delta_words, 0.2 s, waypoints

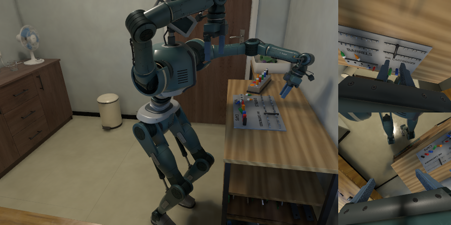R 169 247 977, 0 100 0, 57 0 82, 110. L 585 547 1226, -37 93 8, -22 0 -98, 29. Base. Camera 1486, -2 45 89, 100 5 0

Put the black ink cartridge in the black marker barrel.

R away 1 L down 44 near 4 tipleft 1 B500500500
